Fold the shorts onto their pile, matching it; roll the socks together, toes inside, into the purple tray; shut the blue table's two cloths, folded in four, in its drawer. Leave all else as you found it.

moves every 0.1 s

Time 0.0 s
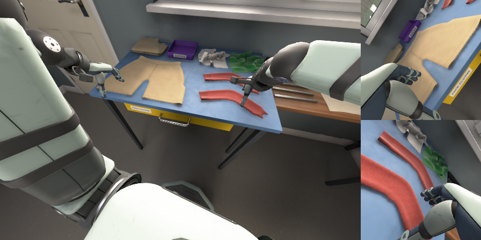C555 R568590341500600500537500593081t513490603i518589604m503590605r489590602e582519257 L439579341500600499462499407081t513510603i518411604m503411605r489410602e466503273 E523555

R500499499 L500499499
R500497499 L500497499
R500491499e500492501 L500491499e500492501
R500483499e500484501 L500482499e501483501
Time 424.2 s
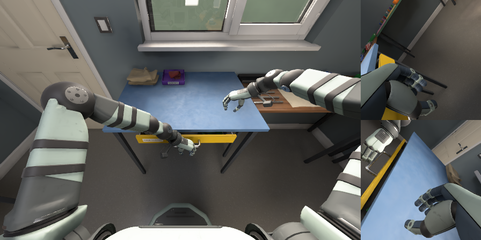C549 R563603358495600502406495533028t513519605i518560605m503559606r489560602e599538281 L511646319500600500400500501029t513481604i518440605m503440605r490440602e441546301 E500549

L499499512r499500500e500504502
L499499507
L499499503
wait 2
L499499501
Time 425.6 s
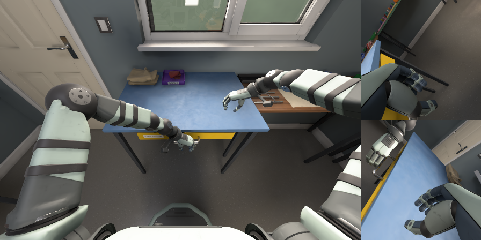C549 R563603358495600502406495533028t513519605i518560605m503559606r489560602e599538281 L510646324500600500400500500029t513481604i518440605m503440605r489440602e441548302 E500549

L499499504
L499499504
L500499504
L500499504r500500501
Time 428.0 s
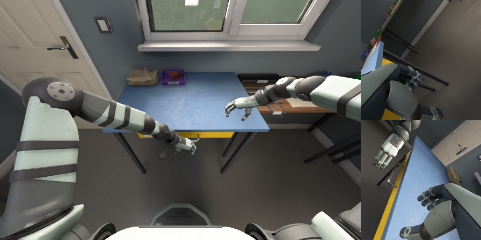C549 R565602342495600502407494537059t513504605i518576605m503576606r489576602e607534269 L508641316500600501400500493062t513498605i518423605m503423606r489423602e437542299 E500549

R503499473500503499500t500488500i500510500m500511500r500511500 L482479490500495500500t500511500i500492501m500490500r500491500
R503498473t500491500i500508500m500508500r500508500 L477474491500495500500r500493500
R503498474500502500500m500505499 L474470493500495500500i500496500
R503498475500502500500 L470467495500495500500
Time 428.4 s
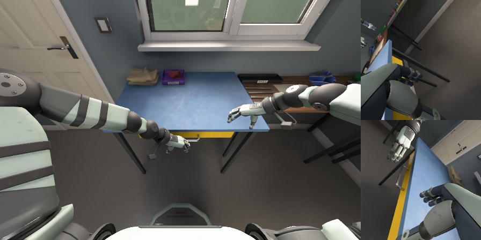C549 R567602332495600503408495540079t513494604i518586605m503585605r489586602e612533259 L498630313500600501401500486079t513507604i518415606m503415606r489414602e428534291 E500549

R503499477500502500500e511505480 L468466495500496500500
R502499481499502500500 L472469497499497500500
R502500486 L479476498499498500500
R501500493500501500500 L488487499
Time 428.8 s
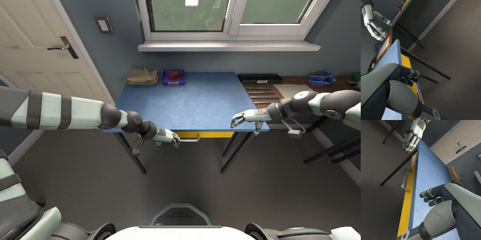C549 R569602325495600502409495542080t513493604i518586605m503586605r489586602e615535252 L488618313500600501402501481080t513507604i518415606m503415606r489414602e417527279 E500549

L495496499500499500500
hold
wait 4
R500499499
R500498500
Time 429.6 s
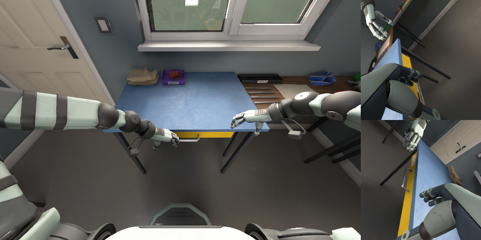C549 R569602325495600502409494542080t513493604i518586605m503586605r489586602e616535251 L487618313500600501402500481080t513507604i518415606m503415606r489414602e416526278 E500549

hold
hold
hold
hold
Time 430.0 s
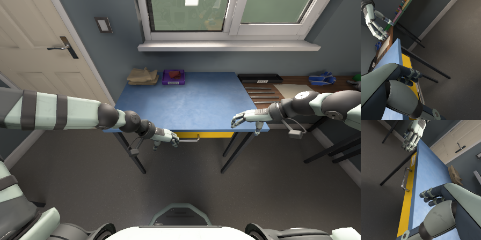C549 R569601325495600502409494542080t513493604i518586605m503586605r489586602e616535251 L487618313500600501402500481080t513507604i518415606m503415606r489414602e416526278 E500549

hold
hold
hold
hold
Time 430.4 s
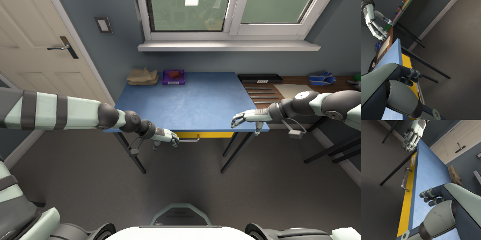C549 R569601325495600502409494542080t513493604i518586605m503586605r489586602e616535251 L487618313500600501402500481080t513507604i518415606m503415606r489414602e416526278 E500549

done
